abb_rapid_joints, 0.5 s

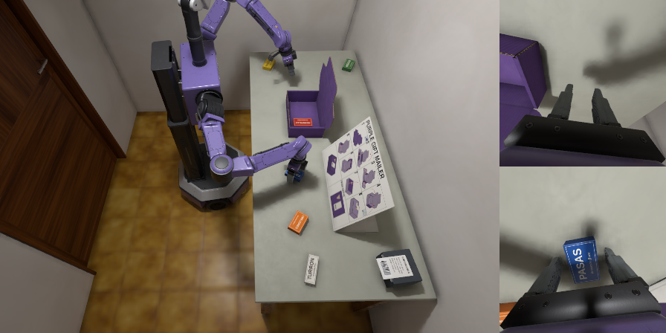R joints 144 94 34 107 -59 -108 89, 419 -479 22, 0 0 -100, 64 77 0, 80. L joints 146 20 34 107 -43 -50 59, 543 123 117, 34 -6 -94, 17 99 0, 37. Torso joints 618. Base. Camera 113 -1143 1193, 7 53 -85, 99 -16 -1
T_ROB_R: MoveAbsJ [144.4,93.5,33.6,106.9,-58.6,-108.2,89.2], vmax, fine, tool0;
T_ROB_R: g_MoveTo 80.3;
T_ROB_L: MoveAbsJ [145.6,19.7,33.6,106.6,-43.3,-49.9,58.6], vmax, fine, tool0;
T_ROB_L: g_MoveTo 37.4;
Set_torso [618.3];
Set_base [0.0,0.0,0.0];

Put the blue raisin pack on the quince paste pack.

T_ROB_R: MoveAbsJ [144.3,93.5,33.4,106.8,-59.0,-107.6,88.8], vmax, fine, tool0;
T_ROB_R: g_MoveTo 43.3;
